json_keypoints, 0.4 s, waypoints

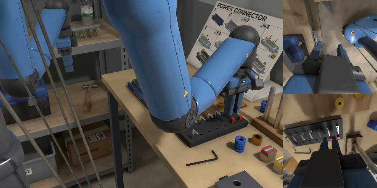R 510 -203 65, 0 1 -100, 94 -34 0, 17. L 323 383 105, 9 6 -99, -56 -82 -10, 54. Base. Camera -201 -511 545, 62 60 -50, 69 -72 -2
{"right": {"points": [510.3, -204.0, 185.4, 493.0, -197.0, 65.4, 527.4, -209.3, 65.3]}, "left": {"points": [312.6, 375.6, 224.6, 302.7, 352.6, 101.6, 344.1, 413.2, 109.0]}, "base": [0.0, 0.0, 0.000]}

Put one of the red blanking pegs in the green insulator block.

{"right": {"points": [509.3, -201.8, 160.6, 493.6, -196.4, 40.4, 528.0, -208.9, 40.9]}, "left": {"points": [312.9, 375.5, 224.6, 303.0, 352.6, 101.6, 344.3, 413.1, 109.0]}, "base": [-0.1, 0.0, 0.000]}
